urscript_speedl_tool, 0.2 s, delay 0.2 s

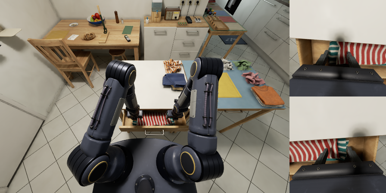R 216 815 334, -5 99 10, 100 4 1, 64. L -67 816 332, 4 100 9, 100 -4 0, 60. Base. Head 0 56. Camera 1572, 0 83 56, 100 0 0

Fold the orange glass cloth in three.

speedl(in_tool([-0.001, -0.004, -0.070, 0.00, -0.05, 0.00]), a=5) # right
rq_move(107) # right
speedl(in_tool([0.001, 0.004, -0.067, 0.04, -0.07, 0.00]), a=5) # left
rq_move(115) # left
set_base([0.000, 0.000, 0.00])
set_head([0.00, 0.00])
